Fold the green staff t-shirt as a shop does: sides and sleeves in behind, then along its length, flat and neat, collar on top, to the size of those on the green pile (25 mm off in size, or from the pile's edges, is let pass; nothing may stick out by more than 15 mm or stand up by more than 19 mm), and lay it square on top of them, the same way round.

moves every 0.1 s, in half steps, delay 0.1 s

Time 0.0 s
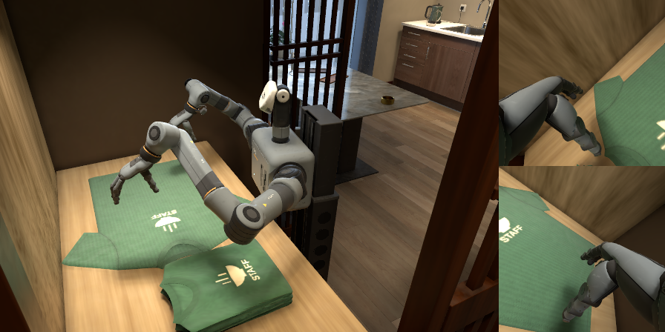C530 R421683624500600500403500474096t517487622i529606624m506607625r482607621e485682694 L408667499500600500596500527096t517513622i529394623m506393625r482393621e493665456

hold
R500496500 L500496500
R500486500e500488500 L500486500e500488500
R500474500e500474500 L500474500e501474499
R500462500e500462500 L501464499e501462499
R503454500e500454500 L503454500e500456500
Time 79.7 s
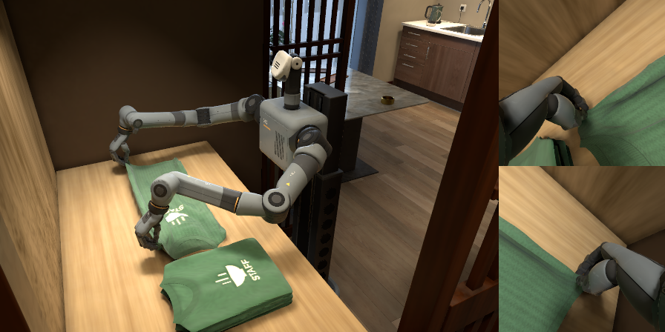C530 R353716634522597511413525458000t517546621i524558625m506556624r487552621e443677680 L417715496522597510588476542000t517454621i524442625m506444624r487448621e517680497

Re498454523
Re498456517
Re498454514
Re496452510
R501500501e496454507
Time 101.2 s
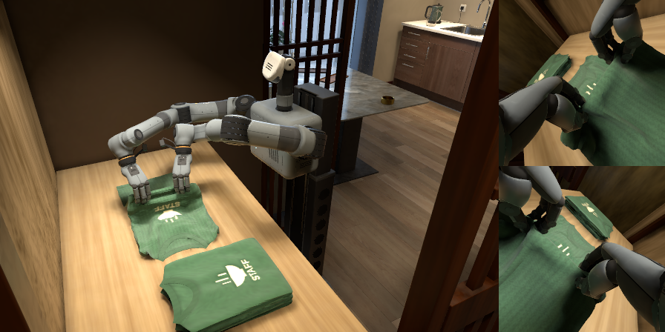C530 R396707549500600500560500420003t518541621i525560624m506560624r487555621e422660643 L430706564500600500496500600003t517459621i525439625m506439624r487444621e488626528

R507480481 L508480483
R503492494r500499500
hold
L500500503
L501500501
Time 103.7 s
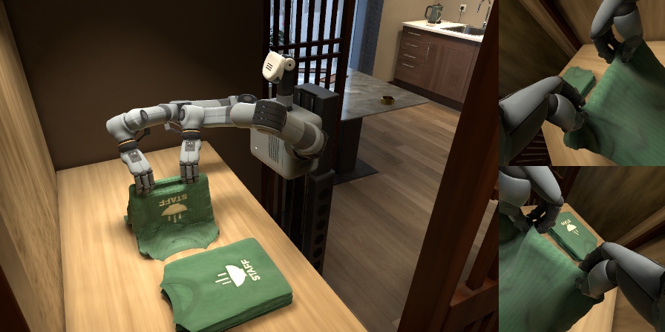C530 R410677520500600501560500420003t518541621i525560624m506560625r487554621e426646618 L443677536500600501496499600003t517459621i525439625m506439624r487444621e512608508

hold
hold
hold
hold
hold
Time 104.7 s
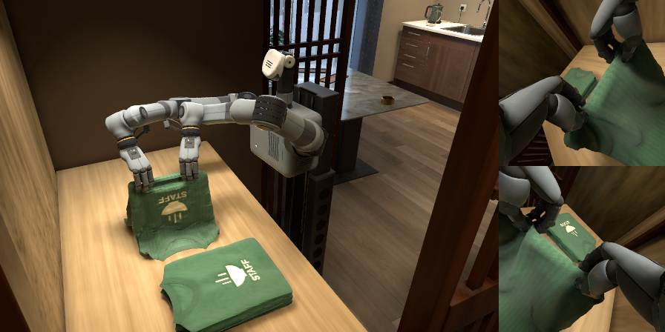C530 R409673520500600500559500420003t518541621i525560624m506560625r487554621e426641618 L443673536500600500496500600003t517459621i525439625m506439624r487444621e512601508

R500446500e500454500 L501448501e503456500
R500452500e500456500 L501452501e500456500
R500456500e499456501 L500456500e500456500
R499458501e499458501 L500458500e500456500
R499458501e499458501 L501458501e500458500
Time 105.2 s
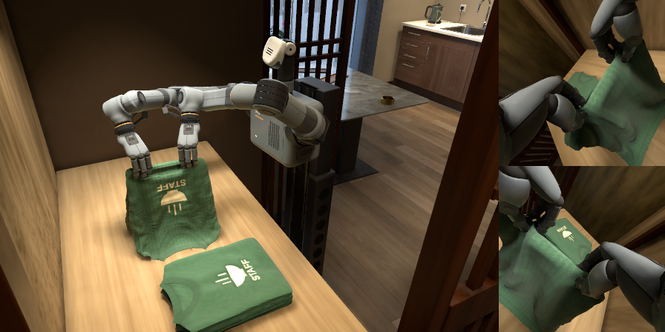C530 R409661520500600500560500420003t518541621i525560624m506560625r487554621e426631618 L443661536500600500496500600003t517459621i525439625m506439624r487444621e512592508

R500458500e499458501 L501458501e500458500
R500456500e500456500 L501456501e500458500
R500456500e500456500 L501456501e500458500
R500456500e500458500 L501458501e500458500
R500458500e499458501 L501458501e500458500
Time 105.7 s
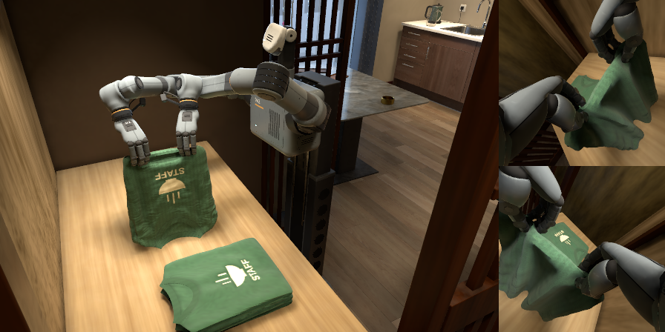C530 R409648520500600500560500420003t518541621i525560624m506560625r487554621e426617618 L443648536500600500496500600003t517459621i525439625m506439624r487444621e512578508

R500460500e499458501 L500460500e499458501
R500460500e499460501 L500460500e500458500
R500456500e500458500 L501456501e500456500
R500454500e500456500 L501454501e500456500
R500456500e500456500 L501456501e500456500
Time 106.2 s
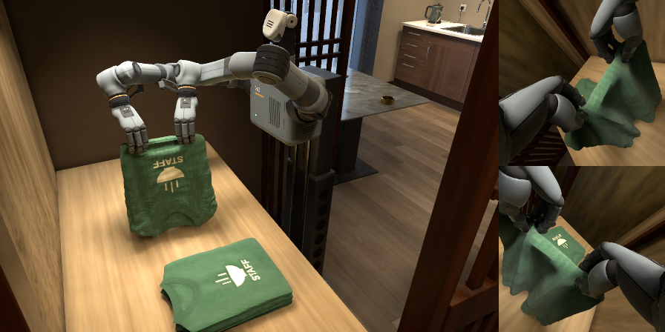C530 R409636520500600500560500420003t518541621i525560624m506560625r487554621e426605618 L443636536500600500496500600003t517459621i525439625m506439624r487444621e512566508

R500462500e499458501 L501462501e499458501
R500472500e499466504 L501474501e497464500
R499484501e499480504 L501484501e499478499
hold
hold
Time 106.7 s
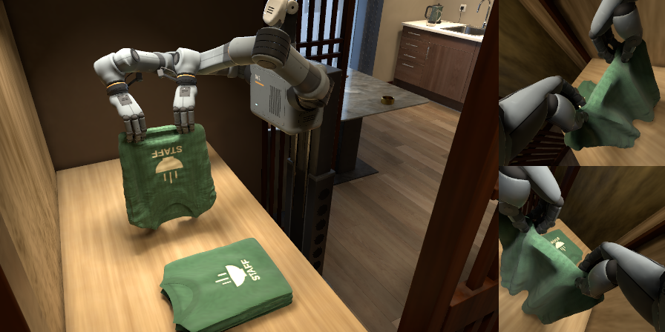C530 R409629520500600500559500420003t518541621i525560624m506560625r487554621e426598618 L443629536500600500496500600003t517459621i525439625m506439624r487444621e512558508

hold
L501498499
hold
hold
L501498501
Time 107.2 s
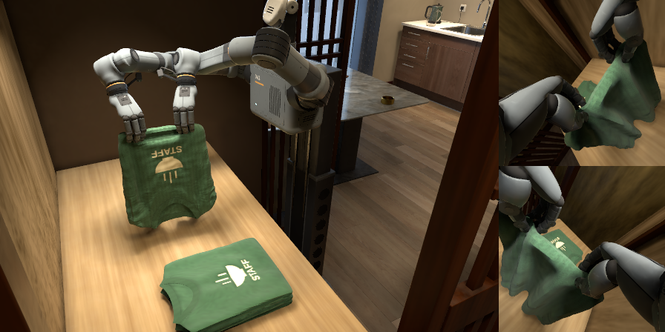C530 R409629520500600500559500420003t518541621i525560624m506560625r487554621e426598618 L443629536500600500496500600003t517459621i525439625m506439624r487444621e512559508

hold
hold
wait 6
R501498499500502500500 L503498500
R501500499499504499500 L504498498500502500500
R500500503499506501500 L504498498500506500500
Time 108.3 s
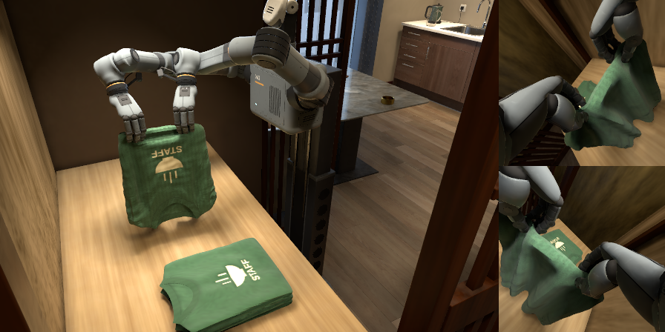C530 R409629520501600500558500419003t518541621i525560624m506560625r487554621e425598618 L443629536500600500496500600003t517459621i525439625m506439624r487444621e512559508

R500498506499506501500 L506498497500508500500
R499498507500510500500 L507498496499510501500
R500498508500512500500 L507500493500512500500
R500498511500514500500 L507500493500514500500
R500498511500516500500 L508498491500516500500
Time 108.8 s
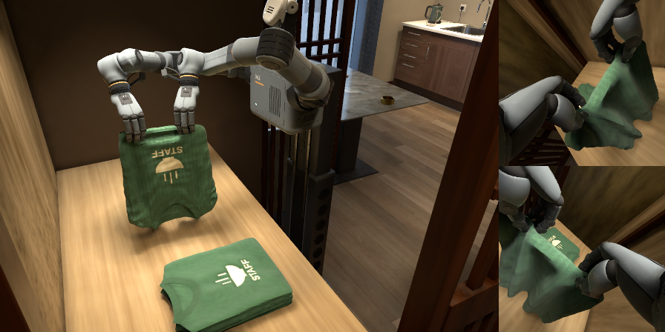C530 R409629522500600499552500414003t518541621i525560624m506560625r487554621e424598622 L444629535500600500505500600003t517459621i525439625m506439624r487444621e515559506

R500500511500518500500 L510498490500518500500
R502498513500520500500i498481493 L508498488500520500500
R502498516500522500500 L510498487500522500500
R503500517500522500500m500489496 L511500486500522500500i498519492
R503500517500524500500t503526487 L509500484500524500500
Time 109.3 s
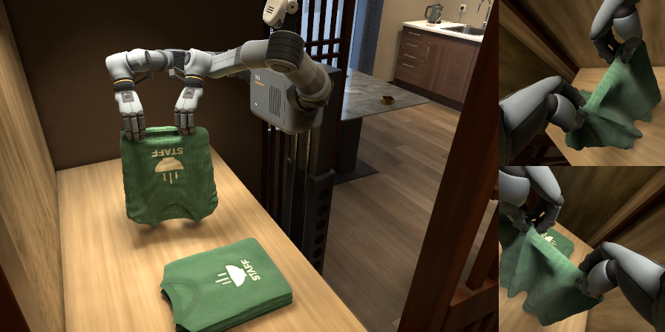C530 R410629526500600500533500406003t517541621i525559625m506560625r487554621e422598632 L447629531500600500525500597003t518459621i525439625m506440624r487444621e522560500

R503498517500524500500m500489495r500499500e498486537 L508498486500526500500r500501500
R505498518500526500500t504527487 L507498484500526500500
R506498520500526500500 L508500483500526500500
R508500518500528500500i498481492 L508500483500528500500
R508500518500528500500m500488495 L505498483500528500500e539506482
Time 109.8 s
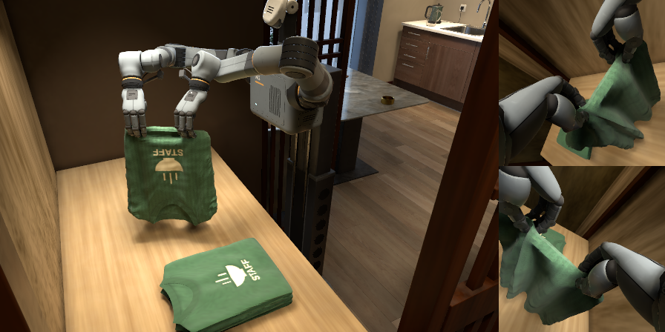C530 R411629531500600499509499400002t517541622i525559625m506560625r487554622e422596642 L448629527500600500548500588003t519459621i525439625m506440624r487445621e531562493

R509500520500528500500 L504498481500528500500
R511498521500528500500r500499499 L504498481500530500500
R512500519501528499500 L504500481500530500500
R513500518500528500500 L502500483500530500500t502474487
R513500518500528500500 L501500482500528500500
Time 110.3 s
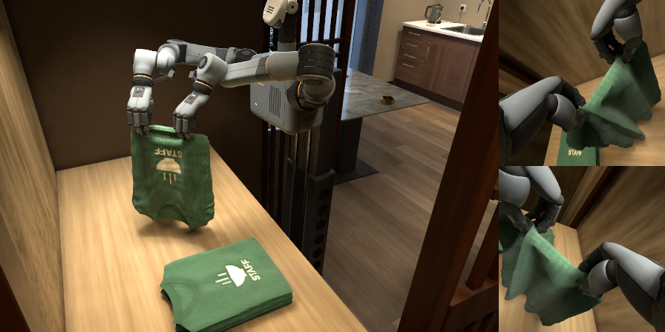C530 R414629536500600499482499402002t516541622i525559625m506560625r487553621e423593650 L449629523500600500570500572003t519459621i525439625m506440624r487445621e541565489

R513500518500528500500 L500498483499528501500
R513498518500528500500 L498498484499528501500i498520492m500510496
R513498518501526499500 L498498484500528500500
R515500517501526499500e505486510 L498498484500526500500r500501500
R515500514500526500500 L495500485500526500500
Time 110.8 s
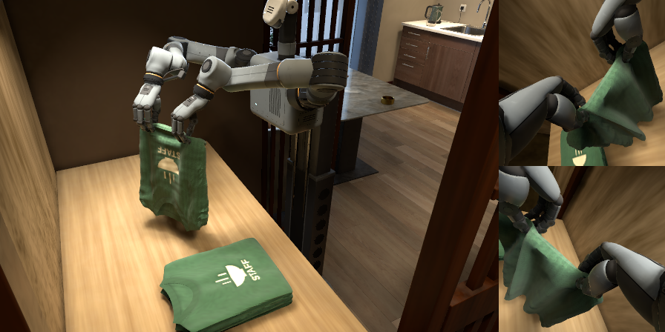C530 R418629540500600499457500410002t516541622i525559625m506560625r487553621e424591654 L448629519500600500585500552002t520459622i525439625m506440624r487445621e549569486

R516498512500524500500 L495500487500524500500
R516500512503522500500 L495498487500524500500
R513502512501520501500 L495498487500522500500e517500500
R513500510500520500500 L494498489500520500500
R513498510500518500500 L495498490500518500500t501474487
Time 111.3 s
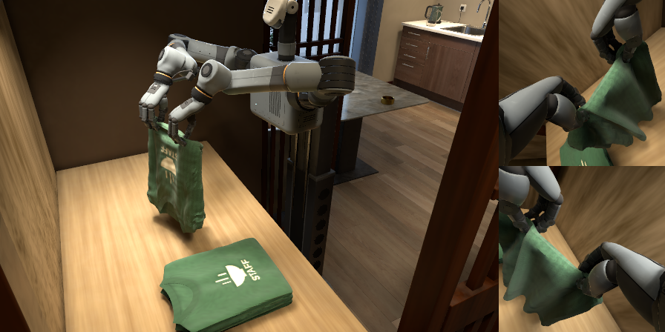C530 R422629543500600499439499420002t516541622i525559624m506560625r487553621e424590655 L447629516500600500594500533002t520458621i525439625m506441624r487446621e553570485

R513498510500516500500 L497498492499518501500
R512500508500514500500 L497498492499516501500
R509500505500514500500 L496498493500514500500
R507500504501510499500 L497498494500510500500
R507500504501508499500 L498500496500508500500
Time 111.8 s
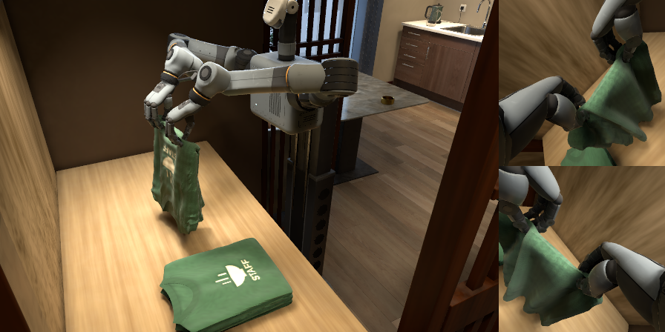C530 R424629545500600499429500429002t515541622i525559624m506560625r487553621e424589654 L446629514500600500598500519002t520458622i525439625m506441624r487446621e554572485

R504500504500506500500 L498500496500506500500
R503500503
R501498501501502501500
hold
hold
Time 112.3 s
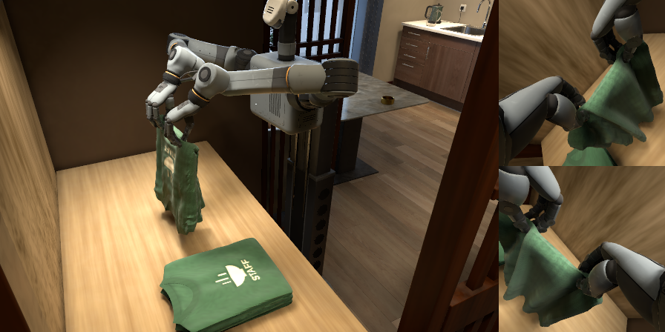C530 R425629545500600500427500431002t515541622i525559624m506560625r487553621e424589653 L445629514500600500599500517002t520458622i525439625m506441624r487446621e554572485

hold
hold
R500500503
hold
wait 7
B499500500
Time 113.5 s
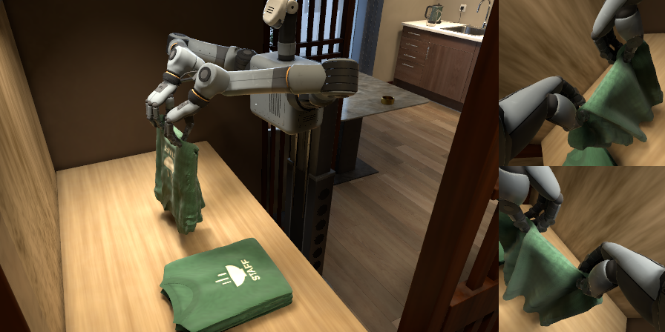C530 R425629545500600500427500431002t515541622i525559624m506560625r487553621e424589653 L445629514500600500599500517002t520458622i525439625m506441624r487446621e554572485

B492500500
B479500500
R507496504500500500500 B466500498
R514492508 B455500495
B446501495
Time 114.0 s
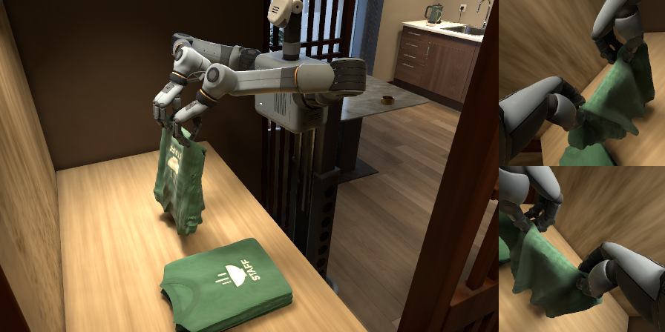C530 R436630550501600500428501431002t515541622i525559624m506560625r487553621e435589659 L456630519501600500598499518002t520458622i525439625m506441624r487446621e567572492

B440501495
B438501497
B439501498
B441501499
B448501500
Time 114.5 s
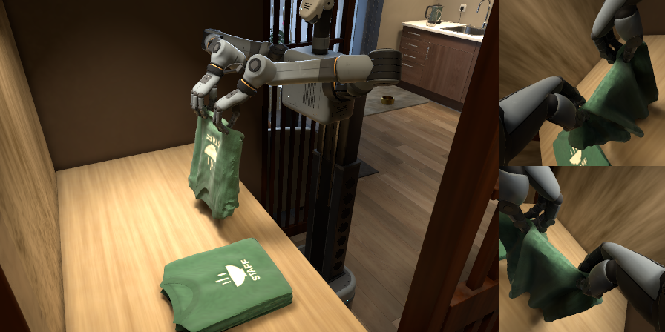C530 R465629570500600500427500431002t515541622i525559624m506560625r487553621e463589678 L485629539500600500599500517002t520458622i525439625m506440624r487446621e594572510

B457501500
B468501501
L493502496 B480501501
B492501503
B499501509
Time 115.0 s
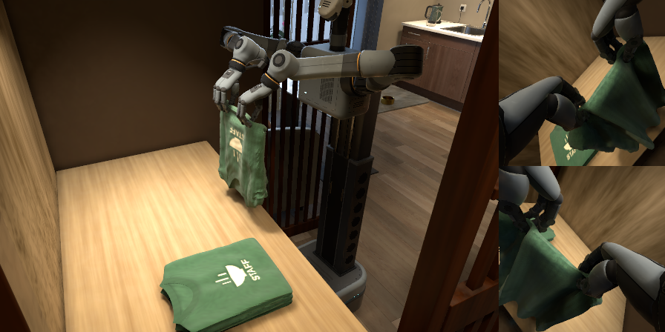C530 R479629579500600499427499431002t515541622i525559624m506560625r487553621e476589686 L499628548500600499599501517002t520458622i525439625m506440624r487446621e607572518

B501501519
B501501531
R508496500 L510496498 B500501542
B500501551
B500501559
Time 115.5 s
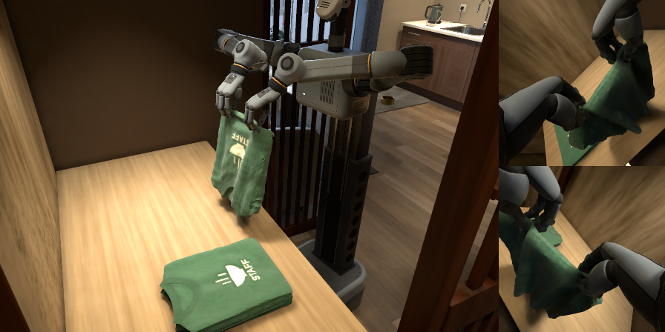C530 R486629565500600500436500423002t515541622i525559624m506560625r487553621e471589671 L509629536500600500596500529002t520458622i525439625m506440624r487446621e621572520

R501500499 B500501565
R497502497 L498502496i498521492 B500501571
B500501576
B500501578
Lm500510496r500501500 B499501579
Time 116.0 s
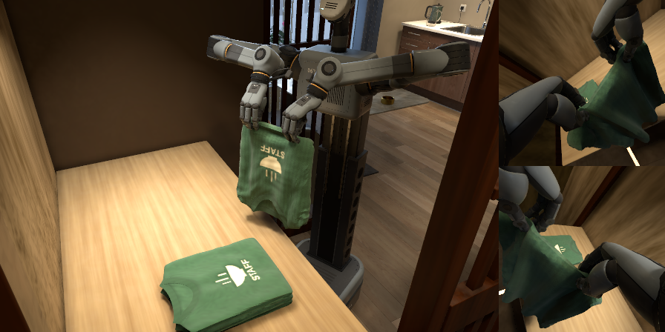C530 R510630538500600500459500409002t516541622i525559624m506560625r487553621e468589637 L540629516500600500585500553002t519458622i525439625m506440624r487446621e653572532

Lt502473486 B499501578
B500501576
Li498521491 B500501572
B500501565
B500501558
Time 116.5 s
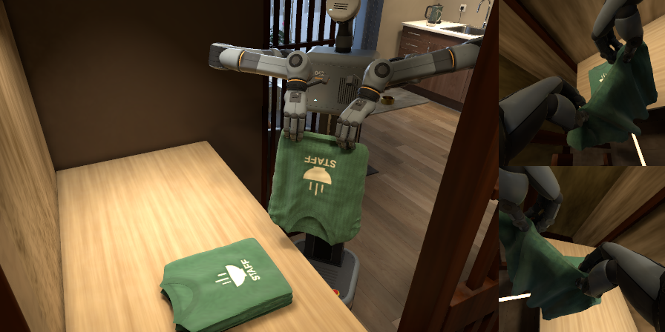C530 R539629520500600500483500401002t517541622i525559625m506560625r487553621e472589608 L574629507500600500569500573002t519459622i525439625m506440625r487446622e676572548

Lm500511495 B499501549
B499501539
L497498503 B499501530
R494498503 B500501519
B501501507
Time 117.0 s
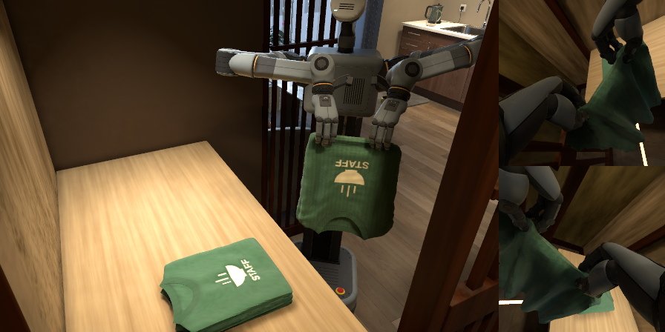C530 R559629513500600500500500400002t517541622i525559625m506560625r487553621e480589586 L596629506500600500556500583002t518459622i525439625m506440625r487446622e692572565

R494500500 L496500499 B507501500
B517501498
L498502496 B530501496
B542501492
B551500490
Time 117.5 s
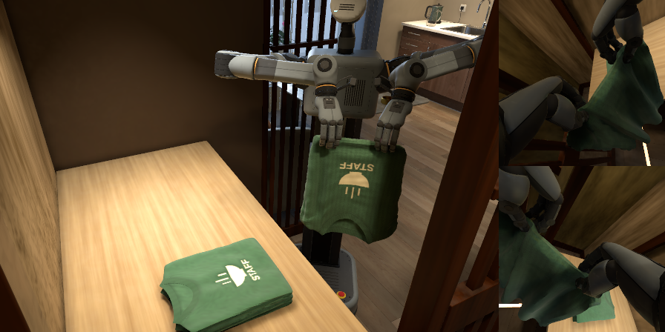C530 R559628505500600499501499400002t517541622i525559625m506560625r487553621e479589577 L596628498500600499554501584002t518459622i525439625m506440625r487446622e691572559

B556500490
B557499490
B555499491
B550499492
B543498494
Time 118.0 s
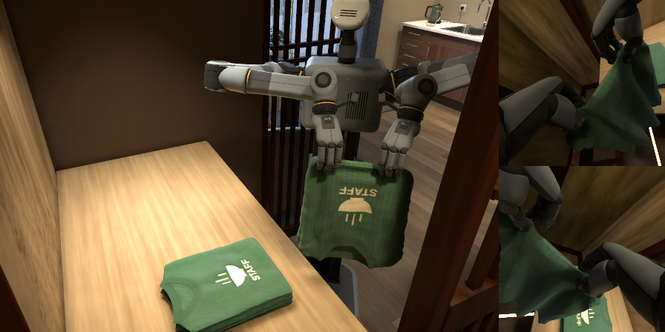C530 R553630473500600500501500400002t517541622i525559625m506560625r487553621e474589549 L589629466500600500555500584002t518459622i525439625m506440625r487446622e686572530

B532498494
B520498496
B508498498
hold
B499498499
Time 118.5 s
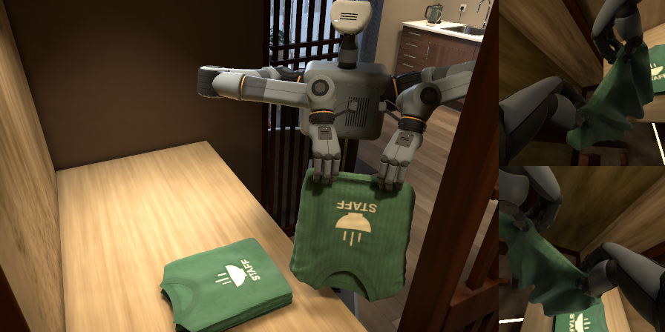C530 R548630461500600500499500400002t517541622i525559625m506560625r487553621e470589535 L585629453500600500556499583002t518459622i525439625m506440625r487446622e682572513

B500498498
B501498496
B502498494
B502498491
B503498489
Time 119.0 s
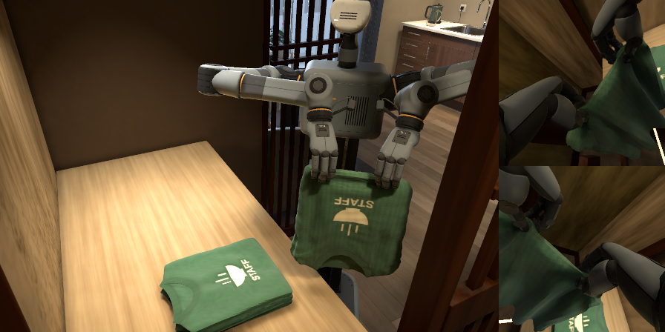C530 R547629462500600500498500400002t517541622i525559625m506560625r487553621e469589537 L583629454500600500557500582002t518459622i525439625m506440625r487446622e681572512

B503498488
B503498488
B502498487
B503498485
B503498484
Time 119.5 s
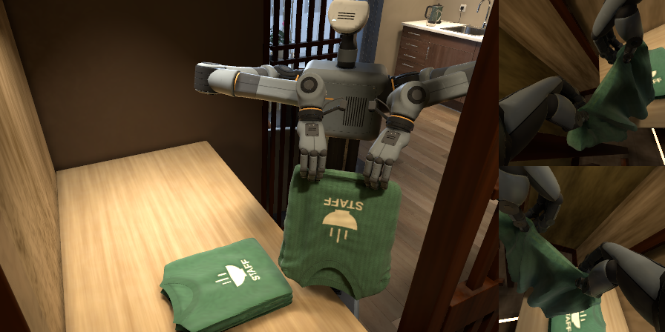C530 R540629463500600500493500400002t517541622i525559625m506560625r487553621e467589541 L576629453500600500561500579002t518459622i525439625m506440625r487446622e676572506

B503498484
B503498484
B504498483
L501498501 B504498483
B503498484
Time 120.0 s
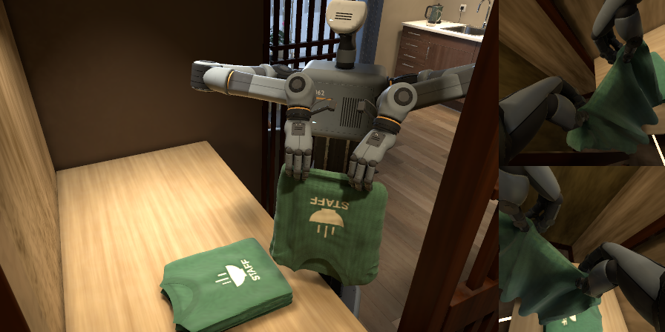C530 R530629464500600500485500401002t517541622i525559625m506560625r487553621e462589548 L565629452500600500567500574002t519459622i525439625m506440625r487446622e669572496

B503498484
B503498484
B503498484
B503498485
B503498485
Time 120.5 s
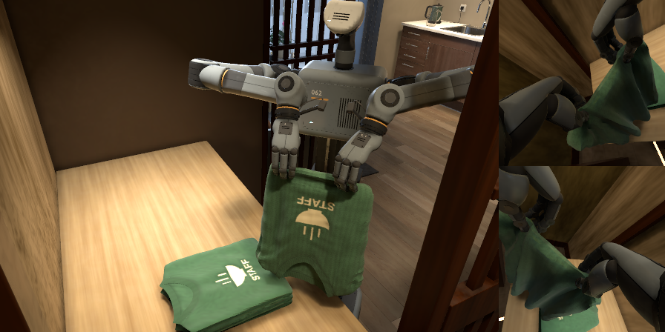C530 R522629466500600500479500402002t516541622i525559625m506560625r487553621e460589554 L557629452500600500571500570002t519459622i525439625m506440625r487446622e663572490

B503498486
B502498488
B502498489
B502498489
B502498489
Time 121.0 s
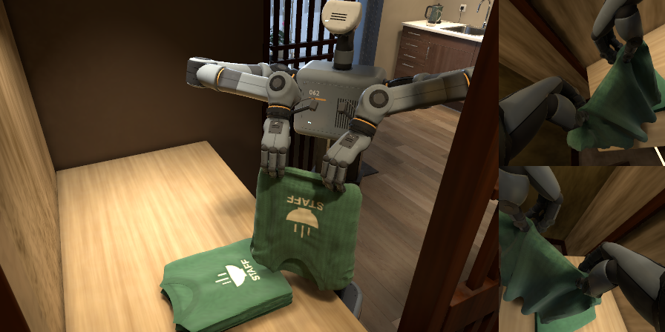C530 R517629468500600500475500403002t516541622i525559625m506560625r487553621e458589558 L550629452500600500574500567002t519459622i525439625m506440625r487446622e658572485

B502498491
B502498494
B502498496
B502498498
B497500511
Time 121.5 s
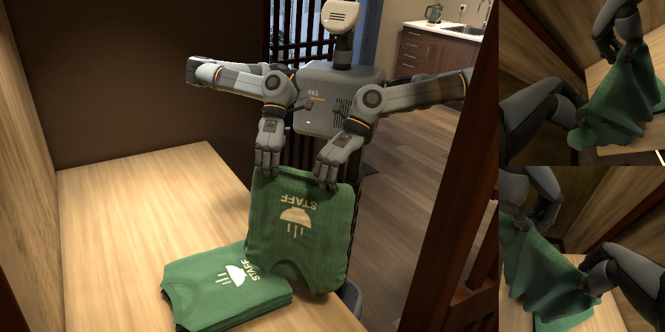C530 R514629469500600500473500404002t516541622i525559625m506560625r487553621e457589560 L547629452500600500576500565002t519459622i525439625m506440625r487446622e656572483

B494499521
hold
hold
hold
hold
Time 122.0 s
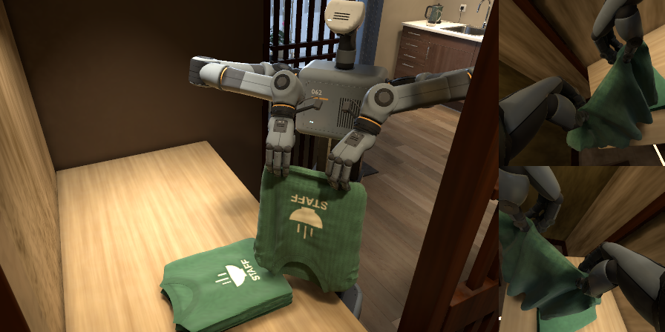C530 R520629468500600500477500403002t516541622i525559625m506560625r487553621e459589557 L554628452500600500573500568002t519459622i525439625m506440625r487446622e660572487

hold
hold
hold
L507498501
hold
